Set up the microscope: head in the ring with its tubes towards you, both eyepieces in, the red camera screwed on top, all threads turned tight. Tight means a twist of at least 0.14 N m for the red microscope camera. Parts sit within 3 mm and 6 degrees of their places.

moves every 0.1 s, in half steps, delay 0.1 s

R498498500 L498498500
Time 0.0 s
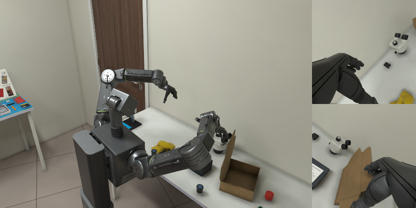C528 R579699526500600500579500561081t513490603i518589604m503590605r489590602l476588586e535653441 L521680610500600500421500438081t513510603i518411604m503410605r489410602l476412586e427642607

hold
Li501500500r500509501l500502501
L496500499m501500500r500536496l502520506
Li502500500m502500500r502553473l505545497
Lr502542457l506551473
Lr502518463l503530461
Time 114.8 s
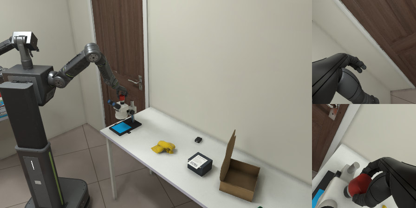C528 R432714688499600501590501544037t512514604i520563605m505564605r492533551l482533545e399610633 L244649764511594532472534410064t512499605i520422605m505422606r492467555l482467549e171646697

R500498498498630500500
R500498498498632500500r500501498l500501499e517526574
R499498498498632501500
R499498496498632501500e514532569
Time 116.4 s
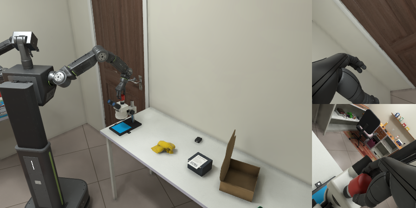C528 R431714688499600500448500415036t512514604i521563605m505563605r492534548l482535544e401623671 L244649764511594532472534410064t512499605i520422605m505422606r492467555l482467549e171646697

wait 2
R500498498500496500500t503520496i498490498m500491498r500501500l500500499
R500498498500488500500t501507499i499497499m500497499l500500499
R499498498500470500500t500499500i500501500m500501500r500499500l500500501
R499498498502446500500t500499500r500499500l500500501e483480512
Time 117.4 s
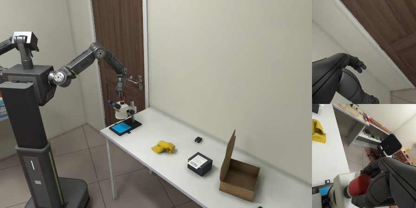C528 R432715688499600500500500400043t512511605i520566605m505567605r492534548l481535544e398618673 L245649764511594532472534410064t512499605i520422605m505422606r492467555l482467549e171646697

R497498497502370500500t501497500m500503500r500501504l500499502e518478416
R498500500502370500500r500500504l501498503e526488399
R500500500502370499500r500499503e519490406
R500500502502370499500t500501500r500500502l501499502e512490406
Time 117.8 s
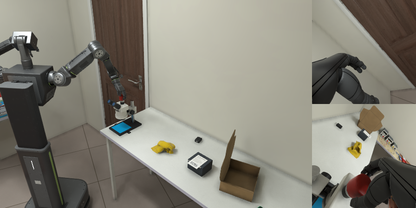C528 R432714688498600500571501429052t513507605i520571605m505571605r492534552l482532547e399613660 L244649764511594532472534410064t512499605i520422605m505422606r492467555l482467549e171646697

R498498501502370499500r500500502e503488410
R498498501502370499500l500500501
R498498500502370499500
R499498498502372500500r500501501l500500501
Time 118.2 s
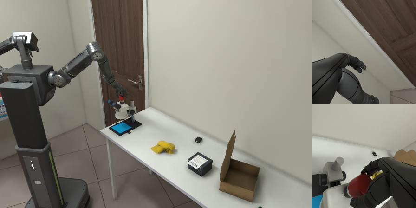C528 R432714688499600500600501500051t513507605i520571605m505571605r492533554l482532549e400611645 L244649764511594532472534410064t512499605i520422605m505422606r492467555l482467549e171646697

R499498496502372500500
R499498496502372499500l500501501
R499500494502370499500
R501500494502370499500
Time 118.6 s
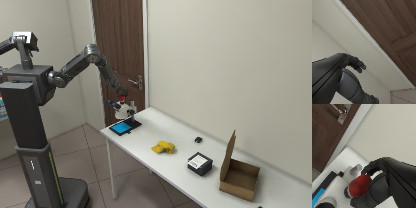C528 R431714689499600500572501570051t513507605i520571605m505571605r492534555l482532550e399611631 L244649764511594532472534410064t512499605i520422605m505422606r492467555l482467549e171646697

R501500494500370500500
R501498496500372500500e528552478
R501498496502372500500
R501498496502374500500
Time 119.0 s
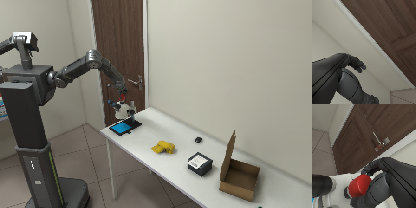C528 R431714689499600500501500600051t513507605i520571605m505571605r492534555l482533550e402617623 L244649764511594532472534410064t512499605i520422605m505422606r492467555l482467549e171646697

R501500494502390500500
R499498496500414500500
R499498496500448500500
hold
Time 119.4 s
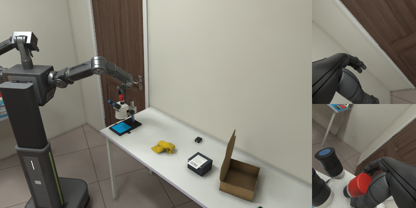C528 R432714688500600500442499582051t513507605i520571605m505571605r492534555l482533550e408628625 L245649764511594532472534410064t512499605i520422605m505422606r492467555l482467549e171646697

hold
hold
R497498497500500500500
Rt500502500i500497500m500497500
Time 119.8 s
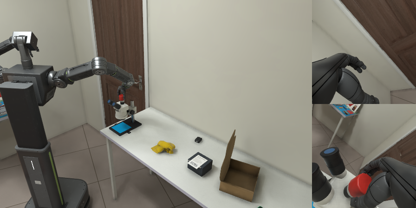C528 R432714688499600500437499578051t513507605i520571605m505571605r492534555l482533550e409629626 L244649764511594532472534410064t512499605i520422605m505422606r492467555l482467549e171646697

R498500500500502500500t500505500i500495500m500495500
R498500500500506500500i500495500m500495500
R498498500500512500500t500504500i500495500m500495500
R499498498500518500500t500504500i500495500m500495500
R499498498500536500500t500504500i500495500m500499500
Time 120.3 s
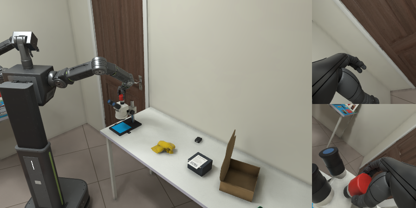C528 R432714688499600500440499580041t513512605i520566605m505566605r492534555l482533550e409629625 L245649764511594532472534410064t512499605i520422605m505422606r492467555l482467549e171646697

R499498498500556500500i499498499m500498499
R499498498500586500500t501513498i499494499m500493498r500500498l500500499
R499498498500610500500t502522495i498490498m500489497l501500498
R499498498498626500500t502519496m500491498r500500497
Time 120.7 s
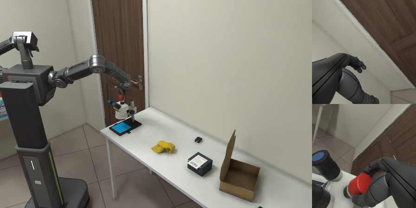C528 R432714688499600500466500594038t512513605i520564605m505564605r492534555l482533550e406624623 L245649764511594532472534410064t512499605i520422605m505422606r492467555l482467549e171646697

R499498498498630500500t502521495i499490498m500490497l501500498
R499498498498632500500t503523495i499488498m500488497r500500498l500500498
R499496498498632500500t503524494r499500498l500500498
R499498498498632500500r499500498l500500498
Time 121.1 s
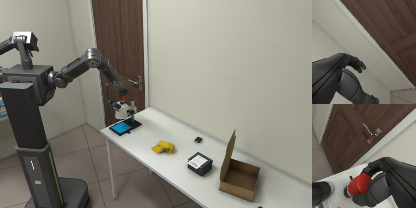C528 R432714688499600500541500591037t512514605i520563605m505564605r492534552l483533547e400614625 L244649764511594532472534410064t512499605i520422605m505422606r492467555l482467549e171646697

R499498498498630500500r500500498e492474584
R499498498498630500500
R499498498498632500500m500489496r500501498l500501498
R499498498498632500500e511512581
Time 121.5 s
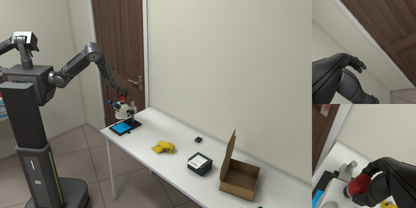C528 R432714688499600501594501535036t512514605i521563605m505563605r492534550l482533545e399609637 L244649764511594532472534410064t512499605i520422605m505422606r492467555l482467549e171646697

R499498498498632500500
R499498498498630501500e519534566
R499498498498630501500r500501499l500501499e518538562
R499498496500632502500e505528573
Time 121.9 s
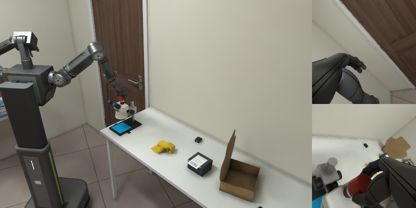C528 R432714688500600500591500458036t513514605i521563605m505563605r492535548l482534543e401613650 L244649764511594532472534410064t512499605i520422605m505422606r492467555l482467549e171646697

R499498496500632500500e491518586
R500498498498632500500e484516591
R500498498498630500500e487522579
R500498498500624500500e497530557
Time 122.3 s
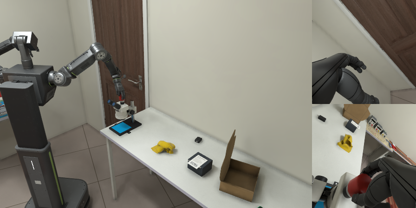C528 R431714688499600500534500406036t513514605i521562605m505563605r492536547l482535543e401617663 L244649764511594532472534410064t512499605i520422605m505422606r492467555l482467549e171646697

R500498498500616500500e503532538
R502498499502596500500
R503496497500572500500e507522512
R503496497500542498500
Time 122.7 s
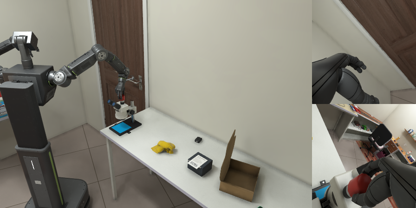C528 R431714688499600500465499406036t513514605i521563605m505563605r492536547l482535543e401621671 L245649764511594532472534410064t512499605i520422605m505422606r492467555l482467549e171646697

R500496498500520498500
hold
hold
hold
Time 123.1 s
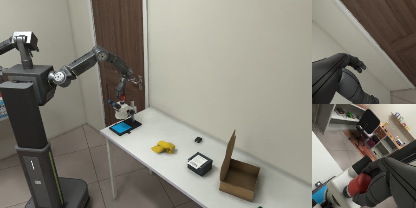C528 R431714688499600500448500415036t512514605i521563605m505563605r492536547l482535543e401623671 L244649764511594532472534410064t512499605i520422605m505422606r492467555l482467549e171646697

hold
R500498498500496500500t503519496i498491498m500491498
R500498498500488500500t501506499i499497499m500497499
R500498498500468500500t500499500i500501500m500501500
R499498496500446500500t500499500e483482512
